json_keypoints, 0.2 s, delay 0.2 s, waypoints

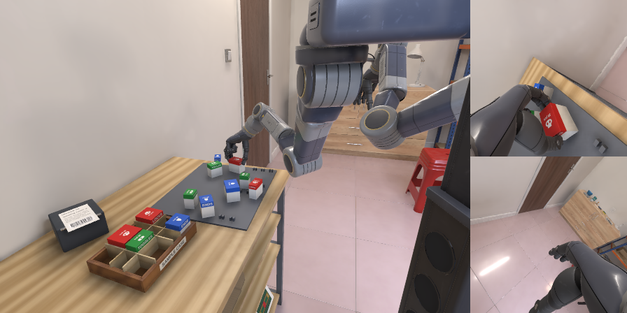R 533 -64 1058, 0 0 -100, 100 0 0, 96, tips 15 -12 123, 21 106 124, 4 106 125, -13 107 122, -28 104 102. L 577 416 835, -20 15 -97, -60 -80 0, 53, tips 16 -11 124, 24 -79 125, 6 -79 125, -10 -40 61, -21 -40 55. Base. Camera -450 377 1259, 93 4 -37, 2 -100 -5
{"right": {"points": [533.0, -63.7, 1178.2, 474.7, -64.1, 1058.3, 590.7, -64.1, 1058.0], "thumb": [14.9, -12.0, 123.1], "index": [21.1, 105.6, 124.2], "middle": [3.9, 106.3, 125.3], "ring": [-12.6, 106.7, 121.6], "little": [-28.2, 104.4, 102.2]}, "left": {"points": [601.5, 397.1, 951.3, 555.1, 386.5, 835.3, 598.8, 445.0, 835.4], "thumb": [15.5, -11.1, 124.2], "index": [23.6, -79.0, 125.2], "middle": [6.4, -79.3, 125.1], "ring": [-9.6, -40.1, 61.4], "little": [-20.7, -39.6, 55.4]}, "base": [0.0, 0.0, 0.000]}

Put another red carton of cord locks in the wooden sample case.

{"right": {"points": [533.2, -63.8, 1178.5, 475.0, -64.0, 1058.6, 591.0, -64.1, 1058.5]}, "left": {"points": [581.6, 406.7, 1011.2, 539.4, 401.8, 895.3, 574.1, 448.7, 895.4], "thumb": [16.0, -19.6, 123.6], "index": [23.3, -75.3, 125.2], "middle": [6.3, -75.0, 124.4], "ring": [-9.6, -40.0, 58.5], "little": [-20.6, -39.7, 53.0]}, "base": [0.1, 0.2, -0.001]}
